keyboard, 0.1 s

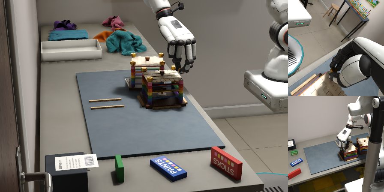R 142 547 1734, 0 100 1, 59 0 -81, 12, tips 22 48 177, 34 81 178, 9 83 177, -14 61 79, -31 60 72. Base. Camera 711, 0 36 93, 100 0 0

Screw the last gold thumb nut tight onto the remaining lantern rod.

> f3 x12
